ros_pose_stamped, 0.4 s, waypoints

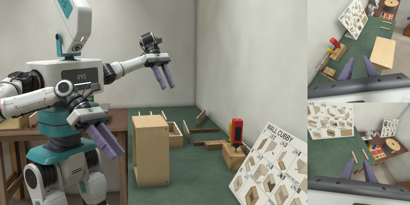R 634 -276 253, 73 8 -68, 23 -96 13, 36. L 438 260 374, 56 -15 -81, -26 -96 0, 40. Base. Camera 1258 -880 577, -61 77 -20, 79 62 -2
right_pose: {position: {x: 0.6337, y: -0.2764, z: 0.2528}, orientation: {x: 0.906, y: 0.133, z: 0.401, w: 0.014}}
right_gripper: {position: 0.0356}
left_pose: {position: {x: 0.4383, y: 0.2603, z: 0.3743}, orientation: {x: 0.944, y: -0.126, z: 0.302, w: 0.042}}
left_gripper: {position: 0.0396}
base: {forward: 0.0000, left: 0.0000, turn_left: 0.000}

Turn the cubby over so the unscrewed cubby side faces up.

right_pose: {position: {x: 0.6003, y: -0.2347, z: 0.2527}, orientation: {x: 0.829, y: 0.336, z: 0.446, w: -0.036}}
left_pose: {position: {x: 0.4322, y: 0.2670, z: 0.3831}, orientation: {x: 0.945, y: -0.125, z: 0.300, w: 0.040}}
